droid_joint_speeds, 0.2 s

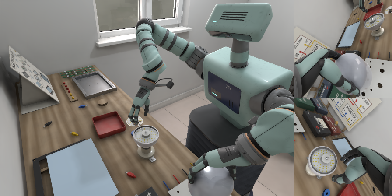R joints 130 58 -99 118 -120 61 -127, 506 -26 157, 0 0 -100, 88 47 0, 46, tips 12 10 104, 18 68 105, 3 69 105. L joints 35 83 13 128 121 -103 57, 448 300 193, 0 0 -100, -91 41 0, 81, tips 13 13 102, 18 -89 104, 4 -89 106. Torso joints 144. Base. Camera 696 475 591, -33 -77 -54, -92 39 0

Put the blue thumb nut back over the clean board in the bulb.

[-0.12, 0.60, -0.13, 0.27, -0.07, -0.12, -0.19, 0.43, 0.000, 0.000, 0.000, 0.000, 0.000, 0.000, 0.000, 0.000, 0.000, -0.03, -0.01, 0.03, -0.01, 0.00, -0.01, -0.01, 0.08, 0.000, 0.000, 0.000, 0.000, 0.000, 0.000, 0.000, 0.000, 0.000, 0.000, 0.000, 0.000, 0.00]
